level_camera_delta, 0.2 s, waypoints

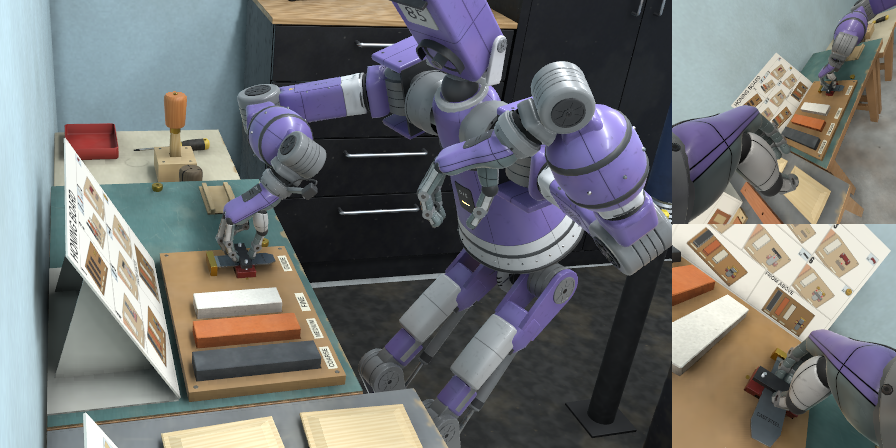R -106 785 1388, 0 100 1, -96 0 -27, 15, tips 15 32 124, 24 62 125, 7 63 125, -10 43 56. L 211 494 1024, 0 100 0, 95 0 -30, 30, tips 15 -24 124, 21 -69 126, 4 -69 125, -12 -70 122. Base. Camera 834, 4 45 89, 100 -9 0

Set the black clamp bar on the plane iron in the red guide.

R500500500500500500486t499500500i500499500m500499500r500500500 L500500500500500500501t500500500i500500500m500500500r500500500 B500500500
